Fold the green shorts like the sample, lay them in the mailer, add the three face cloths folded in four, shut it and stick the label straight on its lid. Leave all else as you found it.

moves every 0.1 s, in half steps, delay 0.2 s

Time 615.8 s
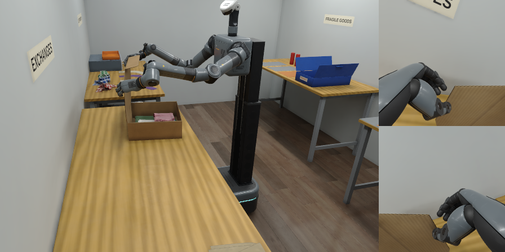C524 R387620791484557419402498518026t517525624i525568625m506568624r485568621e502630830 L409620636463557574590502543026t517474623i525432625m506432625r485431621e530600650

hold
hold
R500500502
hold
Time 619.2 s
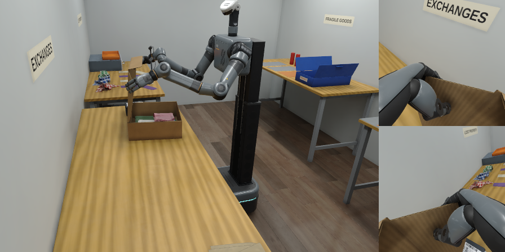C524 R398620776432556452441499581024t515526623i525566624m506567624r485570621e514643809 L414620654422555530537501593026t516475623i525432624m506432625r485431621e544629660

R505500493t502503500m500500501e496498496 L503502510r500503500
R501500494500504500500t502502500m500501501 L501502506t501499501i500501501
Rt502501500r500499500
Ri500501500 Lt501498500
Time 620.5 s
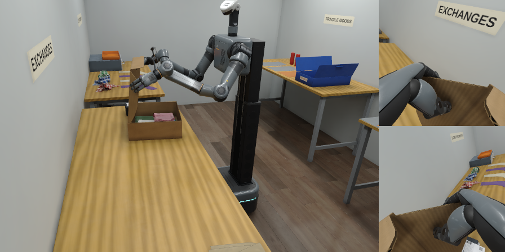C524 R403620773428555458450499586019t517530623i525565624m506567624r485571621e515644810 L419620657419555522527501596024t518473624i525433624m506431625r485431621e546632663

R514500483t499495501i500504501m500501501r500496500 L508500523m500501500
R516500482r500495499 L510502521r500504499
R518500482i500503501r501494499 L512502519t499501500r500505499
R519502484i500501500 L514502521
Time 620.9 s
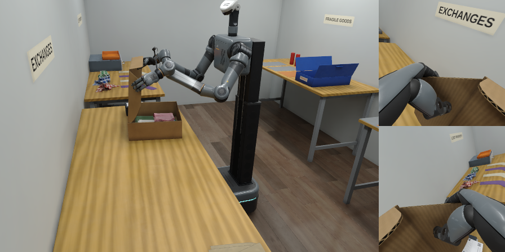C524 R406620771428555459450499586025t517527623i525568625m506568625r485572622e516644811 L421620661419555522527501596025t517474624i525433624m506432625r485430622e548634664

R519502486i500499500r501493499 L514502521r500506498
R519500484 L512500523
R514500481 L508502523
R512500479r500494498e496498500 L506502524
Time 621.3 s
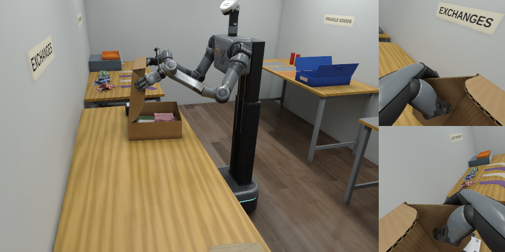C524 R410620768428555459450499586026t517526623i525568625m506568625r485570622e518645810 L424620664419555521527501596026t517475624i525433624m506432625r485431621e549635665

R512500479e491496507 L506502524r501506499
R512500481e491494507 L504500526
R512500479e490494505 L502500526
R510500479e492496499 L502500526
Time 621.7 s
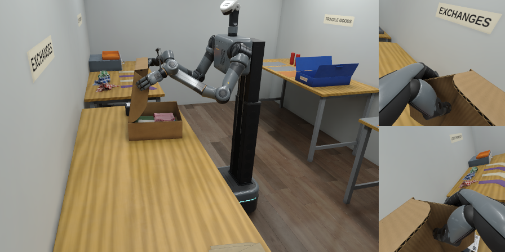C524 R413621764428555459450499586026t517526623i525568625m506568625r485569621e517645810 L426620668419555521526502596026t517475624i525433624m506432625r485431621e550637666

R510500479r501494499e495498492 L502500526r501506498
R508500477 L500500526i500501500
R508500477m500498499 L500500526
R506500477i500497499 L498500526i500504500m500502499r500502500
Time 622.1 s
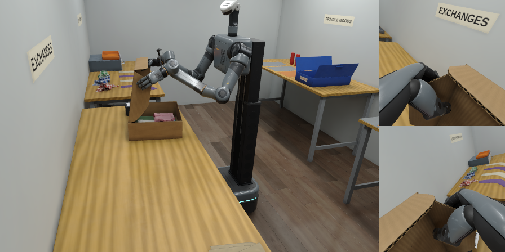C524 R414621761428555459450499587028t517526623i526571625m506570625r486566621e516644810 L426620672419555521526501597028t517475624i526429625m506431625r486434620e550637668

R506500477i500495499m500497499r500498499 L498500524
R504500484i499493499 L498502518i499508499r500497501
Ri499491499r500503501 Li499510498m500502499r500496501
R501500492i499489498m500497499r500504501 Li499511498r500496501
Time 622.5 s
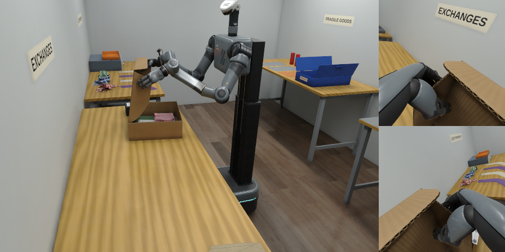C524 R415621758427555459450499587029t517526623i526574625m506569625r486563620e515644808 L427620676419555521526501597029t517475624i526426626m506431625r486436620e549638670

Ri499488498m500497499r500504501 Li499512498
Ri499488497 Li499513498
Ri499487497 Lm500500501
Ri499487497 Li499513497m500499501
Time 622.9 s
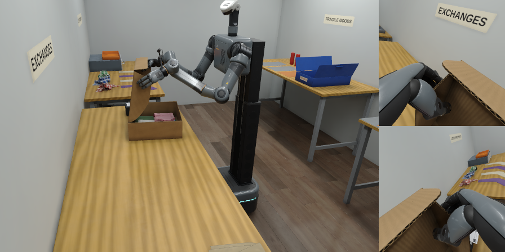C524 R415621758427555459451499587027t517526623i526572625m506567624r486568621e515644808 L427620676419555521526501597028t517475624i526428626m506433624r486432621e549638670

Ri499487497m500501500 Li499513497
Ri499487497
Ri499487497m500502501 Li499513497
Ri499487497
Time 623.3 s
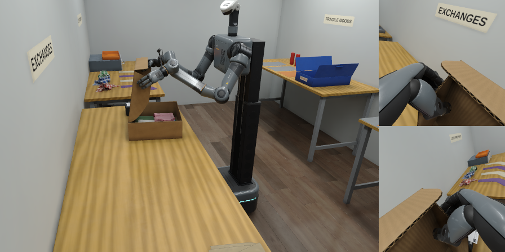C524 R415621758427556459451499587026t517526623i526570625m506567624r486568621e515644808 L426620676419555521526501597027t517475624i526430625m506432625r486432621e549638670

Ri499487497 Li499513496
Li499513496
Ri499487497 Li499513496
Lt500499499
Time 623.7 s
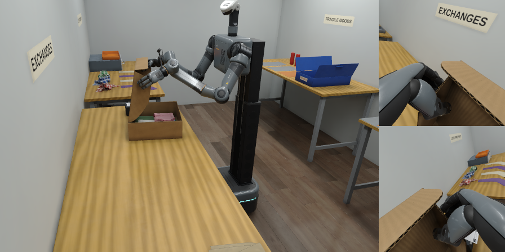C524 R415621758427556459451499587026t517526623i525568625m506568625r486568621e515644808 L426620675419555521525501597027t517475624i526431625m506432625r486432621e549638670

R501498492 L497498510i499513496
Re492508497 Le489504493
Re485516493 Li499513496e487512493
Re483520492 L499498512e484518497
Ri499487496e483522490 Li499514497e482522498
Rt500499500e481526488 Le480524498
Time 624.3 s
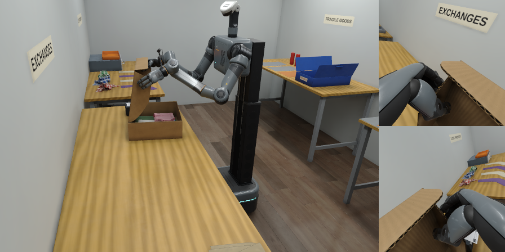C524 R415621758427556460451499587026t517526623i525568625m506568625r486568621e513647807 L426621675419555521525501597026t517474623i525431624m506432625r486432621e547640669

Re479526486 Lt500500501e480524498
Re479524486 Le478524498
Rt500500501e479524488 Lt500500501e478522500
Re481520490 L497498510i499515496e480520500
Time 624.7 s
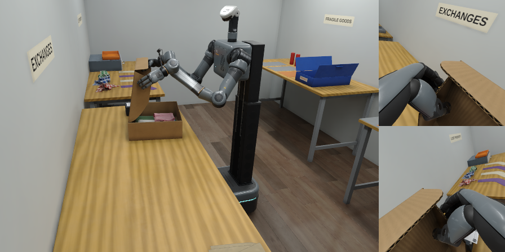C524 R415621758427556460451499587027t517525623i525568625m506568625r486568621e509653804 L427620675419555520525501597026t517475624i526431625m506432625r486432621e543646668

Re485518489 Le484516499
R501498494t500501500e489514491 Le486512499
R501500494e491510495 L497500510t500499499i499515495
hold
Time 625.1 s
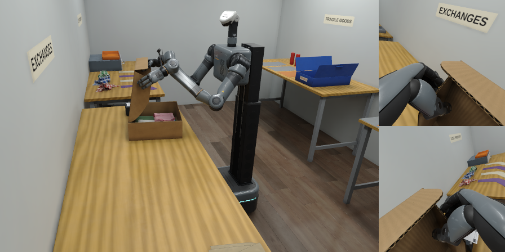C524 R415621758427556460451499587027t517524624i525568625m506568625r486568621e506657802 L427620675419555520525501597027t517475624i526431625m506432625r486432621e540650668

Rt500501499
hold
Rt500501499
Rt500501500
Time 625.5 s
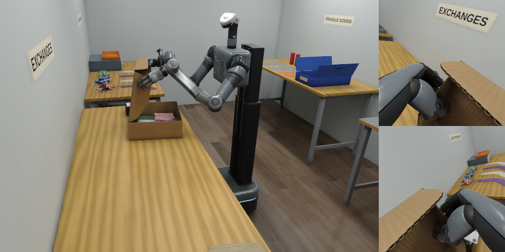C524 R415621758427556459451499587026t517526623i525568625m506568625r486568621e506658802 L426620675419555520525501597026t517475623i525432625m506432625r486432621e539651668

Li499515496
hold
R509502493500496502500 L507504513
R522508494501496506500e510508523 L517508514498504504500
R530510495501496508500e515512531 L526512516499504506500
R530512497499496508500 L526514516499504508500
R530514497499496508500t500499500 L526516516499506508500
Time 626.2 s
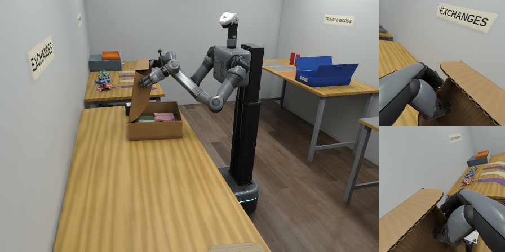C524 R418622758426553460451498587025t517526623i525568625m506568625r486568621e508659805 L429621676418553520525502597026t517475623i525432625m506432625r486432621e543653668

R532518495499496508500 L529520513497506508500
R534520497499496508500 L532522515497504508500t499499501
R534522497501496508500 L532522515499504508500
R534524497501496510500 L530524515499506508500e548518496
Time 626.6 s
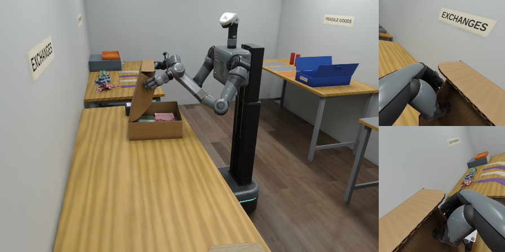C524 R424624759422548459451496587026t517525623i525568625m506568625r486568621e515664810 L436624677414548519525505597026t517475623i525433625m506432625r486432621e552658668

R532526497499496510500 L528526516499506510500e550516495
R532526499499496508500 L527528514499504510500e550516499
R530526499499496508500i499488497 L527528514499504508500t500500499
R528528497499496508500e531506533 L525528514497504508500
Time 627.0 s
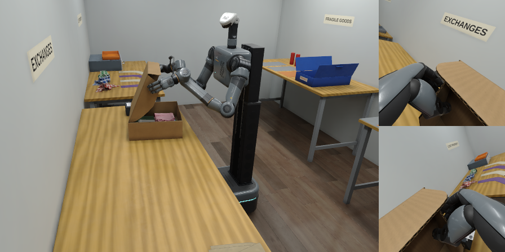C524 R432629760419541458451493587026t517525624i525567624m506568625r486568621e523667816 L443629677411541519524507597025t516474624i525433625m506432625r486432621e563662667

R528530497499498508500e529504535 L525530514497504508500i499513496
R528532497501498508500 L525532514499504508500
R526532498501496508500i499490497 L525532514499506508500t501500500i499512496
R524532496499496508500 L521532512499506508500
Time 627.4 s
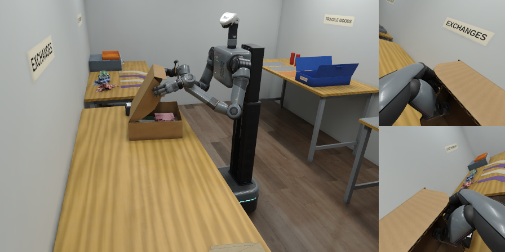C524 R438634761416535458452490587026t517525624i525566624m506568625r486568621e530668823 L449634678408535518523510597025t516475623i525433624m506432625r486432621e574665669

R522532498499496508500i499491498 L519530512499504508500
R520530498501496508500 L517530510499504506500i499511496
R518530498501498506500 L517530510497504506500
R518532498501498506500i499492498 L517532510497504508500i499510497e539500504
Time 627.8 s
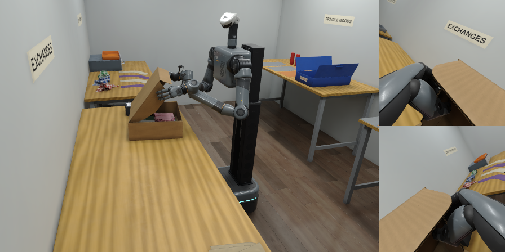C524 R444639761414528457453487587026t517525624i525566624m506568625r486568621e537668829 L455639679406528519523513597025t517475623i525434624m506432625r486432621e584666671

R518534498501498506500 L517532510499504508500i499509497e537498505
R518534498501498508500 L515532509499504506500t499499500i499509498
R516534499501496508500i499494498 L515532509499502506500
R514534499499498506500 L515532509499502508500i499508498
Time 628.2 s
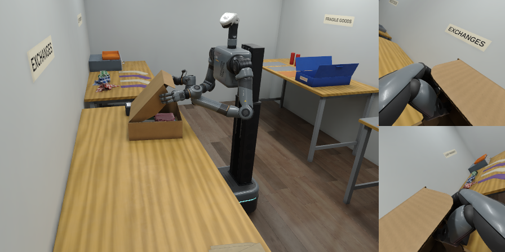C524 R448645762412523458454485587025t517525623i525566624m506568625r486568621e542668833 L459645680404522519522515596025t517475623i525434624m506432625r486432621e592666673

R514534499499498506500 L513534509499504508500
R514534497501498508500i500496499 L513534507497504506500i499507498
R514534499501498506500 L513534507499502506500e520494498
R508526499500498504500i500496499 L507526507498502504500i499506499e512496495
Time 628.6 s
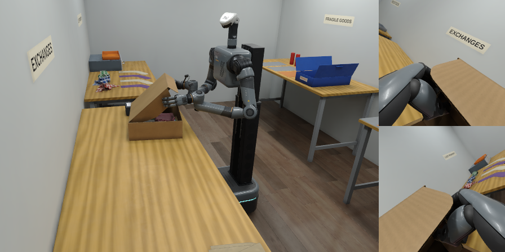C524 R452651762411516457454483587025t517525623i525565624m506568625r486568621e545667836 L463651680403516519521517596024t517474623i525434624m506432625r486432621e598666676

Le506498497
R500506496i500497500 Li500505499
Lt500501500
hold
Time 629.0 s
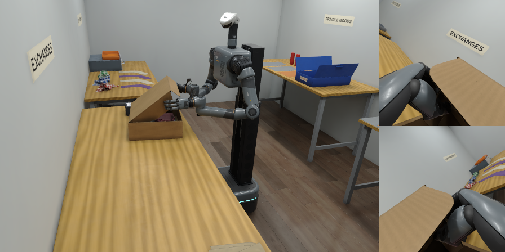C524 R453654762411513457455481587026t517525623i525566624m506568625r486568621e546666837 L464654681403513519521519596024t516474623i525434624m506432625r486432621e600666675

R498510500502500496500 L500510502500502498500i500505499
R502518502501500494500 L504518502500502496500i500504499
R506522501501498494500i500496499e503498508 L506524501501502492500
R508524501503498494500e503496510 L506524501501502492500i500503499
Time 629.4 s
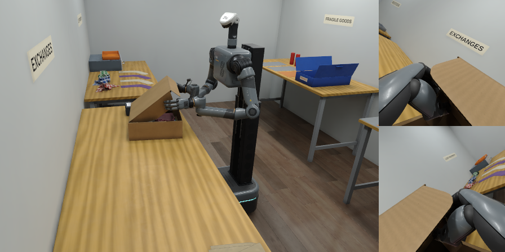C524 R454656763411514457455482587026t517525623i525567625m506568625r486568621e547666837 L465656681403514519521519596025t516475624i525434624m506432625r486432621e601665675

R508524503503500492500e507498505 L508522501499502492500i500502499
R506524503501500492500i500497499 L508524501499500492500
R506518503501498494500 L506518497501502494500i500501500
R505512508501496494500i500498499 L506510495501504494500e513498505
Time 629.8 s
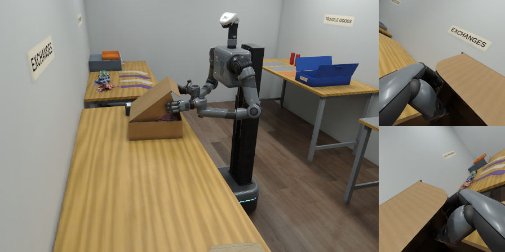C524 R456660763412519457454483587026t517525623i525567625m506568625r486568621e548666839 L467660681404519520523517596025t516475624i525434624m506432625r486432621e603665676

R503506510501494494500 L505506493499506494500i500501500e513500511
R503502512501494494500 L505504491499504494500e513500511
R503502512501496494500i500498500 L505502491502504496500i500501500e513498509
R505502512500496496500 L507502491502506496500e513498507
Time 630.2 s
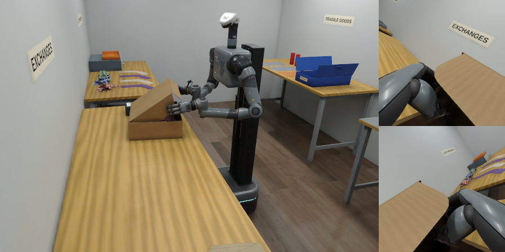C524 R457662765414522454450485585026t517525623i525567624m506568625r486568621e550664842 L468662679405523522526516595026t516475624i525433624m506432625r486432621e606665677

R513504511499496492500i500498500 L515504493501506492500e521496508
R523506510501494488500i500499500 L526506498503506488500e526488500
R529508509503494486500i500501500 L530508501503506486500
R531508509503494484500i500502500 L532508501503506484500
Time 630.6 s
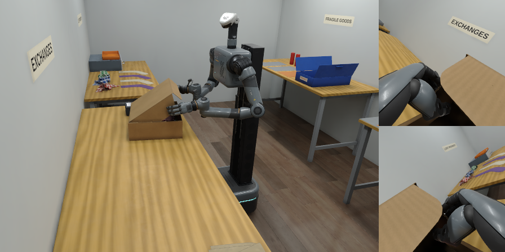C524 R459663767417527451447488584025t517525623i525566624m506568625r486568621e553662847 L471663678407527526531513594026t516475623i525432625m506432625r486432621e611663678

R531506509501492484500 L534506499504506484500
R533502511498492482500 L536502501504508484500
R537500513500492482500 L538500500504508482500i500499500
R537498511500492482500e547482514 L538500500504508482500
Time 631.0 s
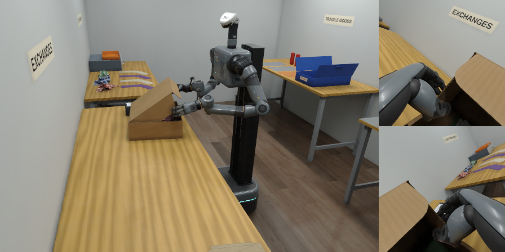C524 R466665769424538447441494580026t517525623i525567624m506568625r486568621e559658851 L479665678413537532536506593025t516475623i525434625m506432625r486432621e617657671

R527500508499494488500e544490502 L526500502503506488500
R510500503500498496500 L512500499i500499500
hold
hold
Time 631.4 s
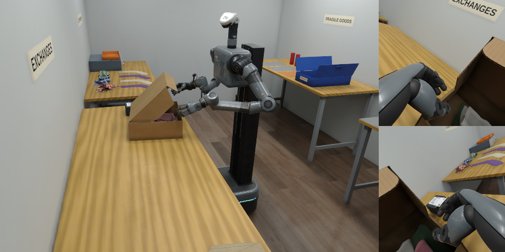C524 R474665771431545443437501577026t517525623i525568624m506568625r486568621e566655853 L486665678419545537542499591026t516475623i525432625m506432625r486432621e622650665

hold
hold
hold
R502500500
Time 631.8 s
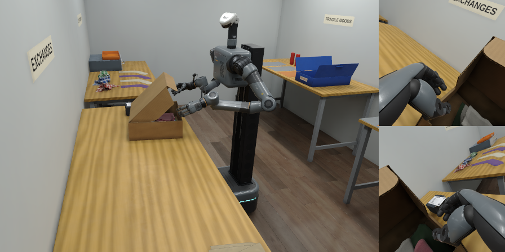C524 R473665771431545443437501577026t517525623i525568624m506568625r486568621e566656853 L485665678419545537541499591026t516475623i525432625m506432625r486432621e622650665

hold
hold
hold
R496498520e523488508 L502500480e503484484
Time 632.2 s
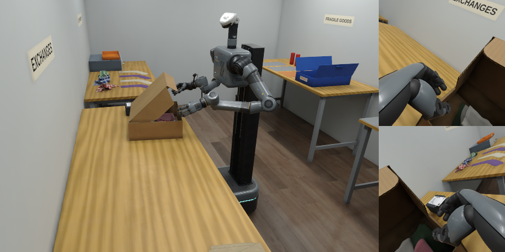C524 R473665771431545443437501577026t517525623i525568624m506568625r486568621e566655853 L485665678419545537541499591026t516475623i525432625m506432625r486432621e622650665

R492500543e543476514 L504500457e508474477
R493500551e550470515 L505500449e510476481
R491500551500500498500e547474510 L503498449502500498500e508476479
R480496548501500492500e534486499 L495494450501500492500e492466459
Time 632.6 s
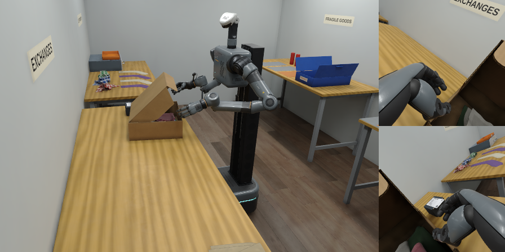C524 R472665778432545443436501577026t517525623i525568624m506568625r486568621e574651856 L486665671419545537541499591026t516475623i525432625m506432625r486432621e623646661

R474494541503502488500e517498492 L486494453501500486500e478456440
R477496530503502488500e502500498 L485496463501500486500
R482498522501500490500e494500503 L490498475501500490500
R487496515501500492500e524526460 L494496480501500492500
